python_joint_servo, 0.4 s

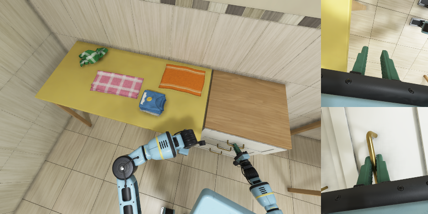R joints 78 38 -66 65 -140 -5 -63, 730 -249 657, 86 43 -28, 31 1 95, 10. L joints 136 33 -91 90 101 -96 -32, 558 163 922, -1 0 -100, -100 1 1, 26. Torso joints 297. Base. Camera 382 243 1787, 41 12 -90, 27 -96 -1
right.servo_j([1.359, 0.662, -1.157, 1.136, -2.440, -0.087, -1.096])
right.gripper.move(0.010)
left.servo_j([2.380, 0.572, -1.586, 1.577, 1.758, -1.671, -0.564])
left.gripper.move(0.026)
torso.move(0.297)
base.move(0.000, 0.000, 0.000)

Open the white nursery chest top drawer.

right.servo_j([1.082, 0.721, -0.844, 1.413, -2.498, 0.044, -1.226])
right.gripper.move(0.000)
left.servo_j([2.381, 0.575, -1.585, 1.585, 1.758, -1.670, -0.561])
